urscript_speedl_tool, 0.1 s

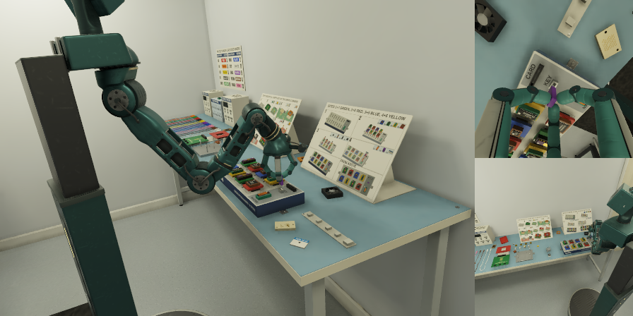R 96 416 963, 0 100 0, -93 0 -38, 12, tips 0 -14 135, 12 7 135, -12 7 135. Base. Camera 509, -4 32 95, 99 11 0

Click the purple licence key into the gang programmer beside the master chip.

speedl(in_tool([0.007, 0.008, 0.012, -0.13, 0.00, -0.09]), a=5)
rq_move(255)
set_thumb([0.000, 0.000, 0.000])
set_index([0.000, 0.000, 0.000])
set_middle([0.000, 0.000, 0.000])
set_base([0.000, 0.000, 0.00])
